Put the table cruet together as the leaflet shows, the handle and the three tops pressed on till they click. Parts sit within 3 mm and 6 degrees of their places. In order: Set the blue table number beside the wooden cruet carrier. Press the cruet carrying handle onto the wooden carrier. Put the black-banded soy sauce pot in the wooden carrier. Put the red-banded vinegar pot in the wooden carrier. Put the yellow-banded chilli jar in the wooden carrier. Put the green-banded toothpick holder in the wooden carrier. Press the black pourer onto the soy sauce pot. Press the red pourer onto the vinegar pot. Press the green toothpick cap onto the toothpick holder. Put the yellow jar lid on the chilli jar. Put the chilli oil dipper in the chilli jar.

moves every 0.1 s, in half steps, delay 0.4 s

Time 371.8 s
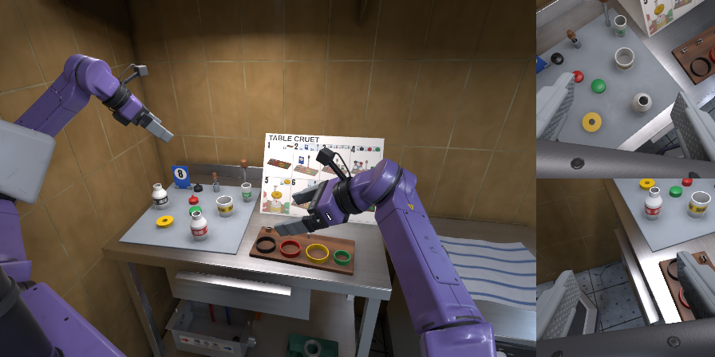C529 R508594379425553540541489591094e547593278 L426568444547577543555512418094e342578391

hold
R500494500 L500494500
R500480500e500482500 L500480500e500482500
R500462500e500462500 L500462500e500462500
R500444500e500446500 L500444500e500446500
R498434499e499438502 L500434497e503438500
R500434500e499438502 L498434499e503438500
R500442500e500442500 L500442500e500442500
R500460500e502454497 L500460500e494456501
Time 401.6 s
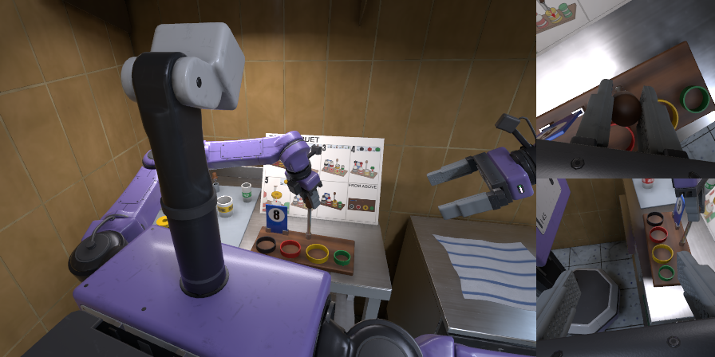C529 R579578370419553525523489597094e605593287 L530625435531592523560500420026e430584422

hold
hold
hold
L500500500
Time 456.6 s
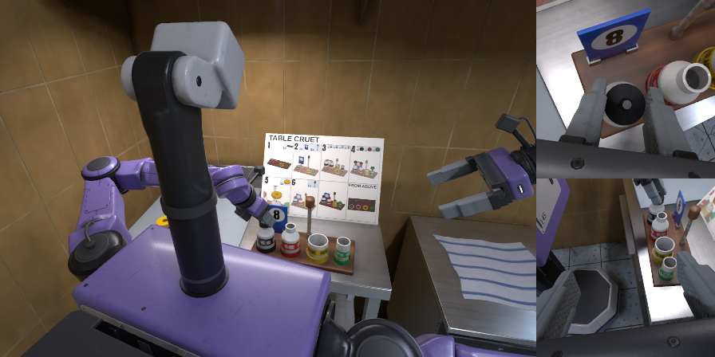C529 R579578370419553525523489597094e605593287 L496634426538584539570500429037e392589418

hold
L500508500
L502512501
L502516501
L502518501
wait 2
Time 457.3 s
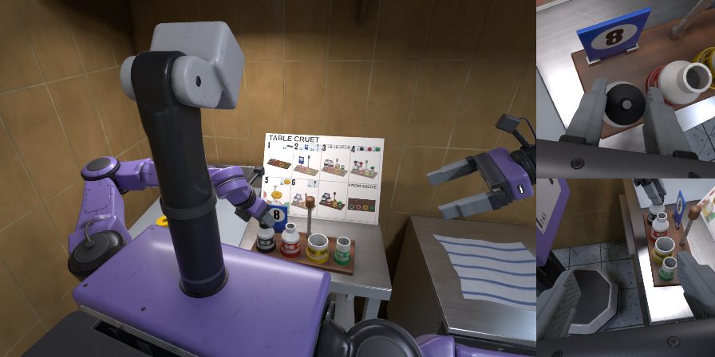C529 R579578369419553525523489597094e605593287 L496634426539584539570500429037e392589418

L502508501
L500500500
L500492500
L500484500
L500478500
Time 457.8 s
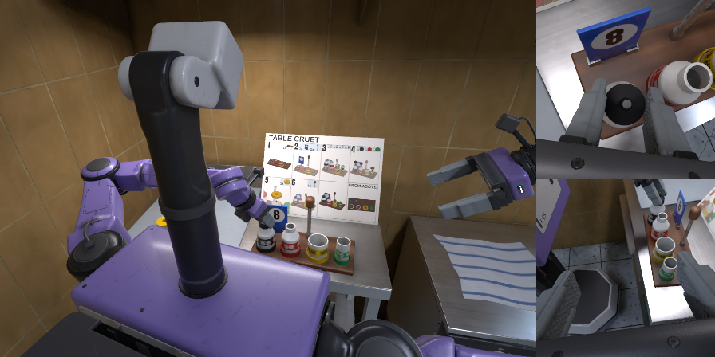C529 R579578369419553525523489597094e605593287 L496634426539583540571501429037e391589418

L498478499
L498490499
L500504500
L500514500
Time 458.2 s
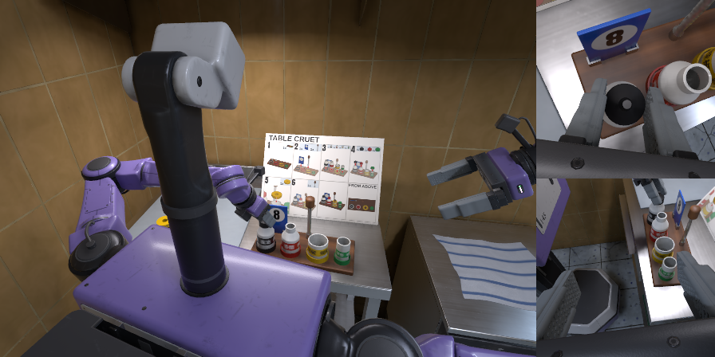C529 R579578370419553525523490597094e605593287 L496633426538584538570500429037e392588418

L500518500
L500516500
L500512500
hold
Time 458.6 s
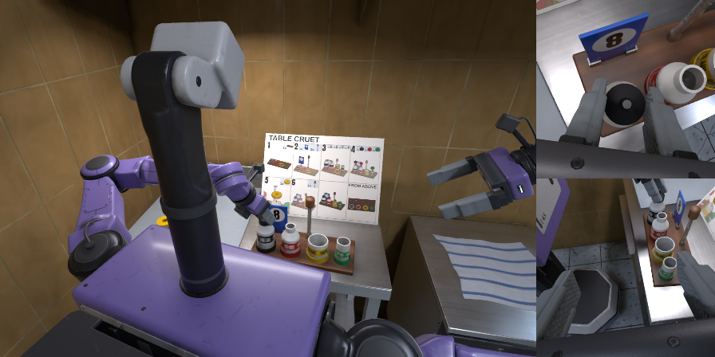C529 R579578370419553525523489597094e605593287 L496632426538584539570500429037e392588417

L498504499
hold
hold
L500504500497500500512
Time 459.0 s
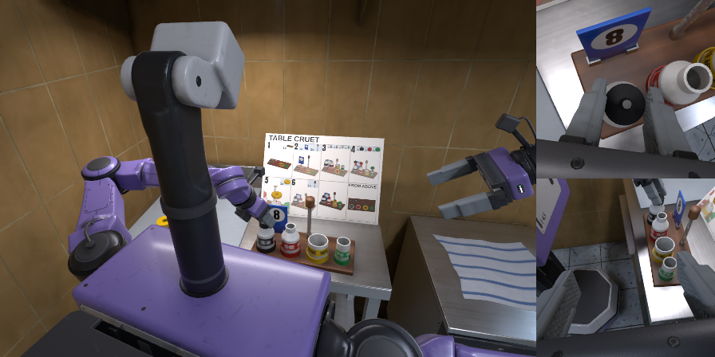C529 R579578370419553525523489597094e605593287 L496634426539584539570500429037e392589418

hold
hold
hold
L500498500
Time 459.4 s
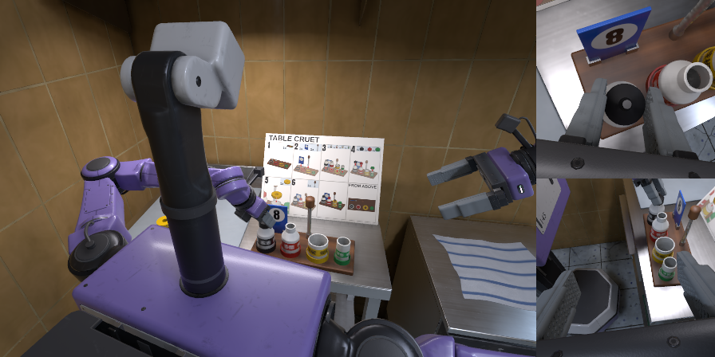C529 R579578370419553525523489597094e605593287 L496635426539584539570500429049e391589418

L500486500
L499468502
L495434504499492502500
L486410512499484502500
L460418533496476502500
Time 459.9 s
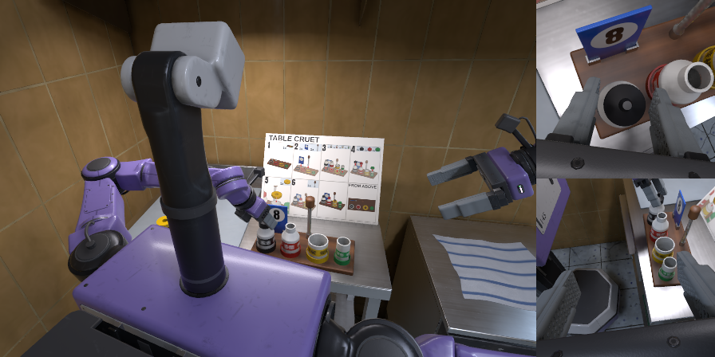C529 R579578370419553525523489597094e605593287 L496635426539584538570500429049e391589418

L434446558496472502511
L411484578493470502500
L401512588495472504500
L397530593496474502500e434536465
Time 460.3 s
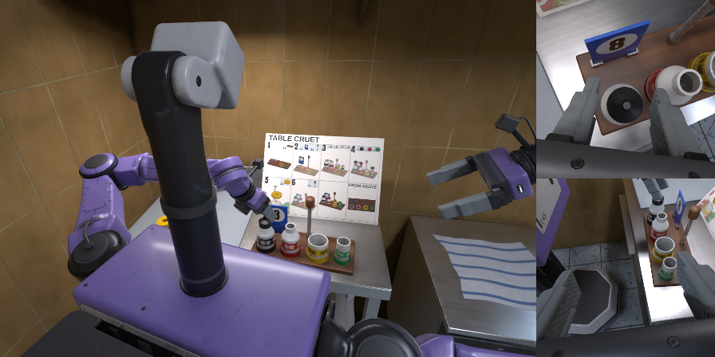C529 R579578370419553525523489597094e605593287 L495625427536584539574500432049e391584416

L396538592496474502500
L396540592496474502500
L396540592496474502500
L396540592496474502500
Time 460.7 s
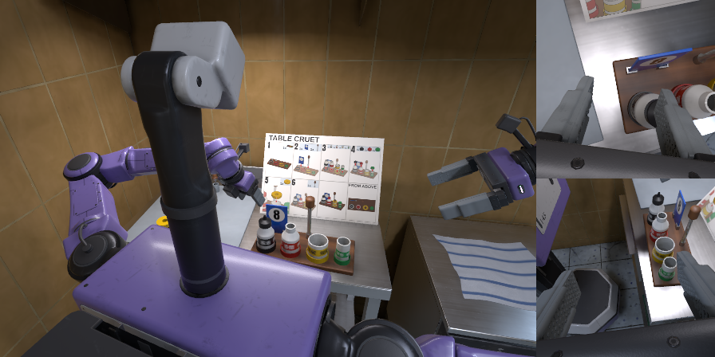C529 R579578370419553525523489597094e605593287 L481622439529586542583499445060e381586411

L396542592496474505500
L395540593496476505500
L396542592496476505500
L396540592496476502500
